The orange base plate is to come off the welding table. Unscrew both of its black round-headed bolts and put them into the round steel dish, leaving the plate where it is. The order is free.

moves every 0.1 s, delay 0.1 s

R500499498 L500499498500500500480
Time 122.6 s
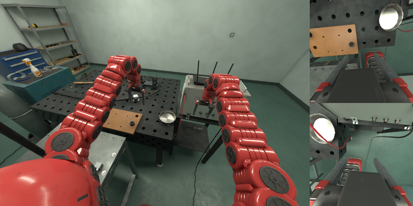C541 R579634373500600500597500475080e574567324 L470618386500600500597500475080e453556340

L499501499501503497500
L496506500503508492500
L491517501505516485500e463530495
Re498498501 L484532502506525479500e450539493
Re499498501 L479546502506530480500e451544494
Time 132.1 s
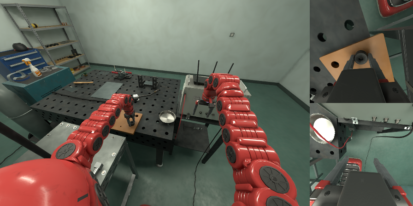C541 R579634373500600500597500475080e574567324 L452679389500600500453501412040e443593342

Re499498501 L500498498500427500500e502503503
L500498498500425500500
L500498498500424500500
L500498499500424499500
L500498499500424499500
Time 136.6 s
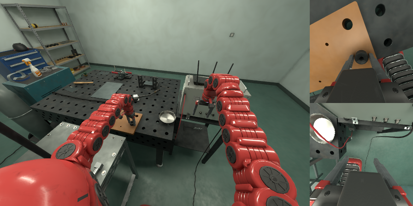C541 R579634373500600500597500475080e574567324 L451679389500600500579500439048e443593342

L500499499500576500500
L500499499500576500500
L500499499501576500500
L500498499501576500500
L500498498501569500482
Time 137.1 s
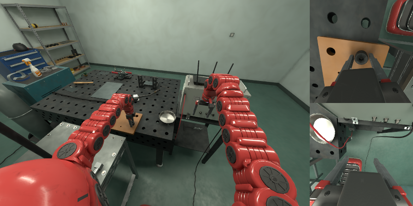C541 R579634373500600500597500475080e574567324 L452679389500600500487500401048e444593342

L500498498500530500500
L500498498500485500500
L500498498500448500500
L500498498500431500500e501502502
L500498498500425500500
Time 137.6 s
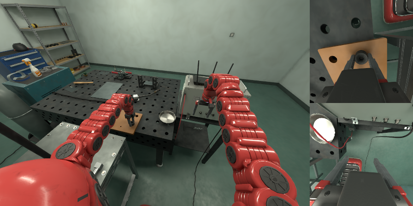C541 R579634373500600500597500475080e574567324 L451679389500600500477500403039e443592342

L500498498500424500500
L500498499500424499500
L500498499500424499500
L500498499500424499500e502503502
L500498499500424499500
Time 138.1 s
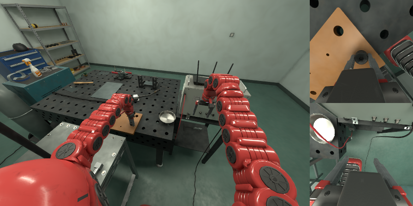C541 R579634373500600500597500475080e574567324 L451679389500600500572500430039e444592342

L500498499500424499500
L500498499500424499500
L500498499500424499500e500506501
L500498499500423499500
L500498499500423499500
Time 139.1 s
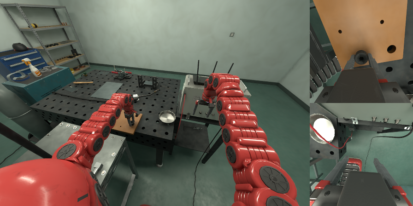C541 R579634373500600500597500475080e574567323 L452678388500600500526500597039e443593341

L499498499501424500500
L499498499501424500500
L499498499501423500500
L499498498501427500500
L499498498500446500500
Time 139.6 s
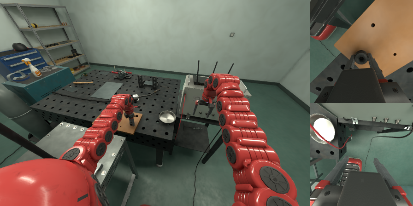C541 R579634373500600500597500475080e574567323 L452678388500600500430500571039e445599339

hold
hold
hold
hold
hold
L499498498500523501510
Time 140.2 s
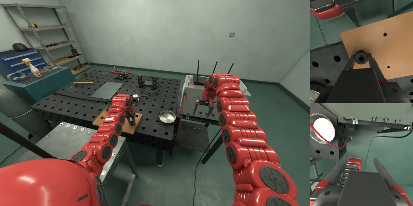C541 R579634373500600500597500475080e574567323 L452678389501600500409501541039e447605339

L500498498501546501509
L499499498501566501500
L500498498500574500500
R500499498 L499498498500575500500
L500498498500576500500
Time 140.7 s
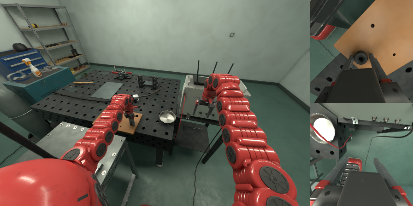C541 R579634373500600500597500475080e574567324 L451678389500600501437499578048e445599340

L501498498500576500500
L501498498500576500500
L501498499500576500500
L501499498500576500500
L500498499500576500500
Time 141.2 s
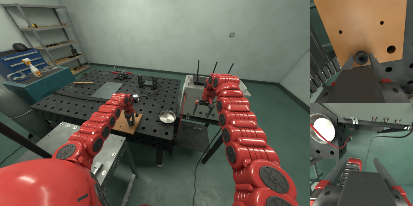C541 R579634373500600500597500475080e574567324 L451678389500600500545500589048e444593341

L500498499500576500500
L500498499500576500500
L500498498500576500500
L500498498500576500500
L500498499501576500500
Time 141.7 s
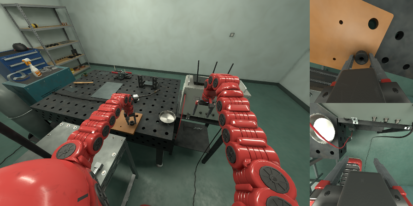C541 R579634373500600500597500475080e574567324 L451678389500600500599500517048e443593342

L500498499501576500500
L500498499501576500500
L500498499500576501500
L500498499500576501500
L501499499500576501500
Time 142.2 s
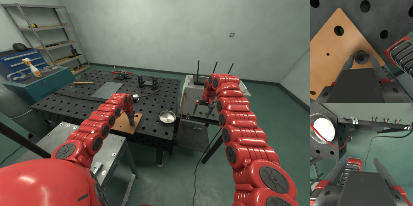C541 R579634373500600500597500475080e574567324 L451678389501600500556500417048e443592342

L501499498501576500500
L500499498501576500500
L500498498500569500482
L500498499500530500500
L500498499500485500500
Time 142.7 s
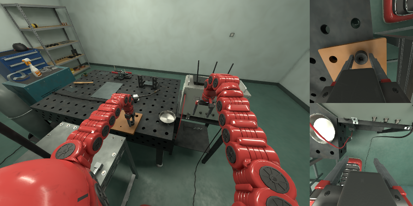C541 R579634373500600500597500475080e574567324 L451678389500600500458500409048e443592342

L500498499500448500500
L500498498500431500500
Re498498503 L500498498500425500500e501503501
L500498498500424500500
L500498499500424500500
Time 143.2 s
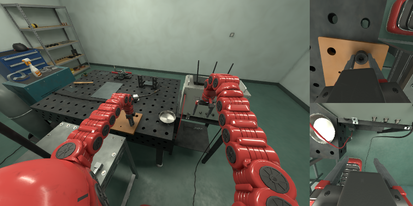C541 R579634373500600500597500475080e574567324 L451678389500600500507500400039e444592342

L500498499500424500500
L500498499500424500500
L500498499500423500500
L500498499500424500500
L500498499500424500500
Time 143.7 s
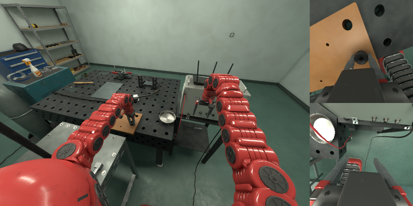C541 R579634373500600500597500475080e574567324 L451678389500600500584500447039e444593342

L500498499500424500500
L500498499500424500500
L500498499500423500500e500505500
L500498499500424500500
L500498499500424500500
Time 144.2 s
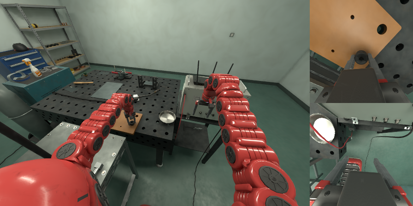C541 R579634373500600500597500475080e574567324 L452677389500600500584500555039e444592342

L499498499500424500500
L500498499500423500500
L500498499500423500500
L500498499500424500500
L500498499500424500500
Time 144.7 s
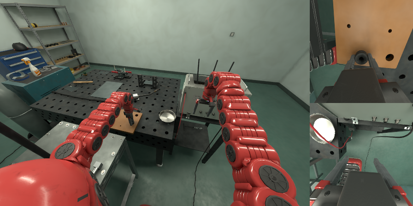C541 R579632373500600500597500475080e574565324 L451675389500600500495500600039e443591342

Re500498502 L500498499500424500500e514543492
L500498499500428500500
L499498498501444500500
hold
hold
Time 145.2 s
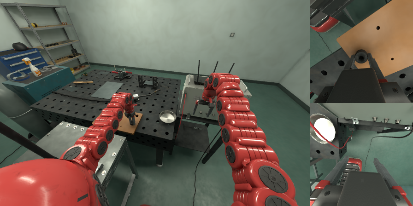C541 R579634373500600500597500475080e575567323 L453676389501600499419501559039e447601340

L498503496500493501500
hold
R499499498
L499503496
L499503497500512501510e496494502
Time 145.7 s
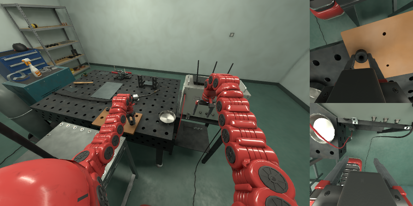C541 R579634373500600500597500475080e574567324 L452676389501600501409500541039e449606339

L499503497500535501509
L499503497500556501500
L499502497500570500500
L500499497500575500500
L500498498500576500500
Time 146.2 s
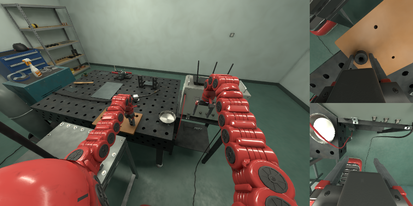C541 R579635373500600500597500475080e574568324 L452678389500600500437500578048e446601340

L500498497500576500500
L500498498500576500500
L500498498500576500500
L500498499501576500500
L501499499500576500500
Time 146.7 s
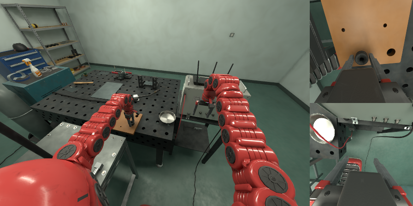C541 R579635373500600500597500475080e574568324 L451678389500600500536500593048e443594341

L501499498500576500500
L501499499500576500500
R500499498 L500499499500576500500
L500499499500576500500
L500499499501576500500
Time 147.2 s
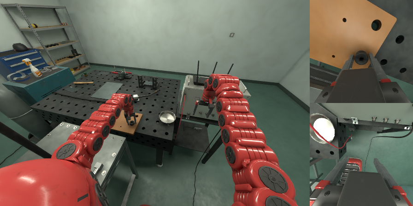C541 R579635373500600500597500475080e574568324 L452678389500600500599500517048e443593342

L500499498501576500500
L500498498501576500500
L500498498500576501500
L500498499500576501500
L500499499500576501500
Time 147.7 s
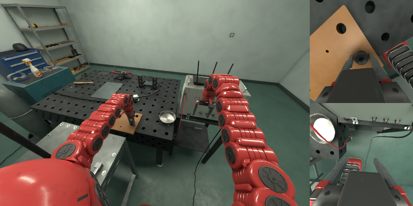C541 R579635373500600500597500475080e574568324 L451678389501600500564500424048e443593342

L500499499501576500500
L500499499501576500500
L500499499500576500500
L500499499500551500482
L501499499500507500500
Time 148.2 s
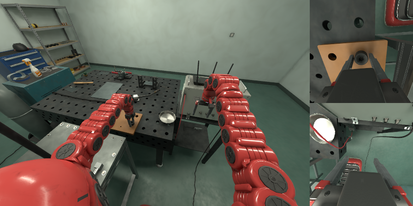C541 R579635373500600500597500475080e574568324 L451679389500600500467500406048e444593342

L500498498500464500500
L500498498500437500500
L500498498500427500500e501504501
L500498498500424500500
L500498498500424500500
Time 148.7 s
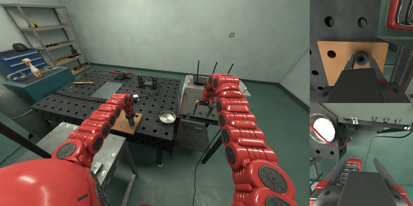C541 R579635373500600500597500475080e574568324 L451679389500600500497500400039e444592342

L500498499500424500500
L500498499500424500500
L500498499500424500500
L500498499500424500500
L500498499500424500500
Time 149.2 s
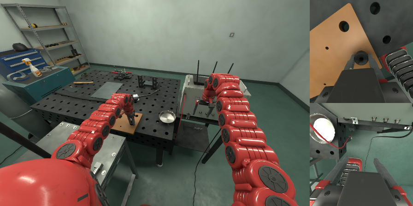C541 R579634373500600500597500475080e574567324 L451678389500600500585500447039e443592342

L500498499500424500500
L500498499500424500500
Re499497502 L500498499500424500500e501503502
L500498499500424500500
L500498499500423500500
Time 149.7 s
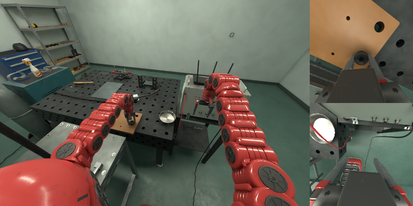C541 R579634373500600500597500475080e574567324 L452678389500600500589500546039e444592342

L499498499500423500500
L499498499500423499500
L499498499500424499500
L499498499500424500500
L499498498500424500500
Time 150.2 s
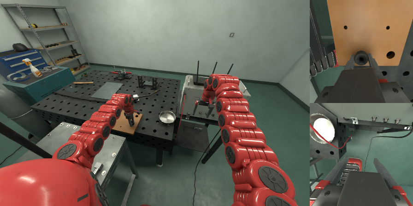C541 R579635373500600500597500475080e574568324 L451678389500600500505500600039e444594341

L499498498500424500500
L499498498500424500500e501509501
L499498498500436500500
L499498498500458500500
hold
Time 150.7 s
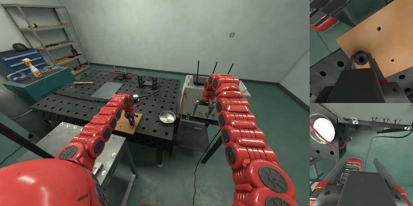C541 R579635373500600500597500475080e574568324 L452678389500600500418500557039e444596340

hold
hold
hold
L500498498500523500510
L500498498500546500509
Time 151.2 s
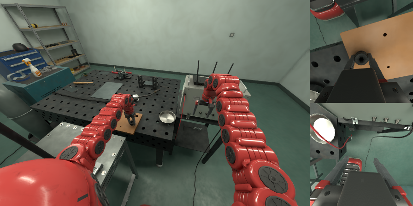C541 R579634373500600500597500475080e574568324 L451678389500600500409500541039e444597340

L500498498500567500500
L500498498500574500500
L500498499501576500500
L501499498500576499500
L501498498500576500500
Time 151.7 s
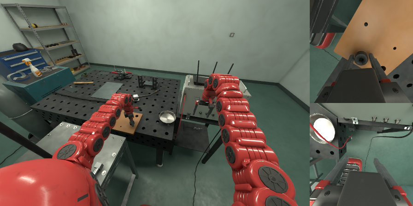C541 R579634373500600500597500475080e574568324 L451678389500600500464500593048e444593341

L501498499500576500500
L500498499500576500500
L500498499500576500500
L500497499500576500500
L500497499500576500500
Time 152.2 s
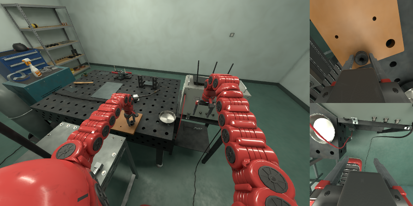C541 R579634373500600500597500475080e574568324 L451678389500600500562500578048e443592342

L500498499501576500500
L500498498501576500500
L500498498501576500500
L500498498500576501500
L500498499500576501500
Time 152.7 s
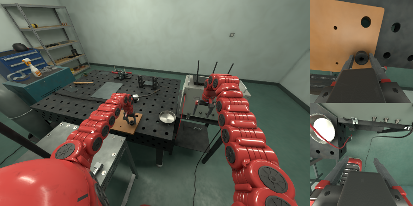C541 R579634373500600500597500475080e574568324 L451677389501600500599499486048e443592341

L501498499500576501500
L501498499500576500500
L500498498500576500500
L500498498500576500500
L500498499501576500500
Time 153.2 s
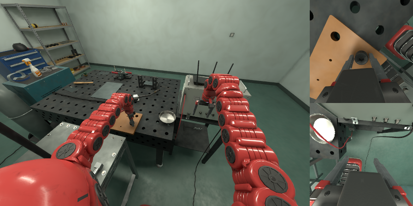C541 R579634373500600500597500475080e574568324 L452677389500600500538500408048e444592342

L500498499501576500500
L500498499501569500482
L500498498500530500500
L500498498500485500500
L501498499500448500500
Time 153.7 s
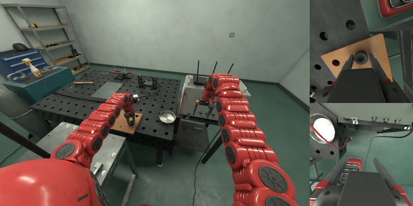C541 R579634373500600500597500475080e574568324 L451677389500600500448500415048e443592341

L500498498500431500500
Re498497503 L500498498500426500500e502503502
L500498498500424500500
L500498498500424500500
L500498499500424500500
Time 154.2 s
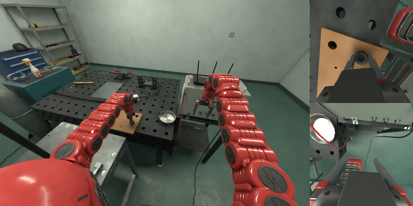C541 R579634373500600500597500475080e574568324 L451677389500600500527500404039e443592341

L500498499500424499500
L500498499500424499500
Re499497501 L500498499500424499500e501504502
L500498499500424499500
L500498499500424499500
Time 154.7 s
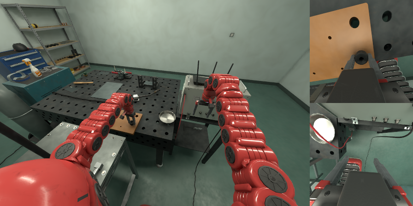C541 R579634373500600500597500475080e574568324 L451677389500600500597500475039e443591342

L500498499500424499500
L500498499500424499500
L500498499500424499500e500508501
L500498499500424499500
L500498499501424499500
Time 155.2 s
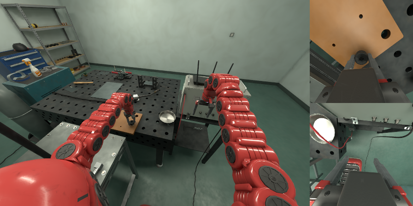C541 R579634373500600500597500475080e574567324 L451677389500600500571500570039e444592341

L499498499501424500500
L499498499501423500500
L499498499501424500500
L499498499500424500500e505514500
L499498499500424500500e507514499
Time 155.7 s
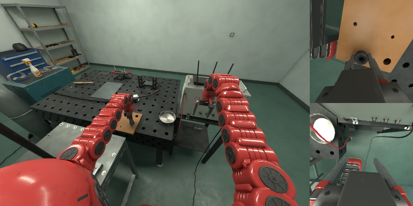C541 R579635373500600500597500475080e574568323 L452677388501600500475500597039e444598339

L499498498500427500500
L499498498500446501500
hold
L499499498500488501500
hold
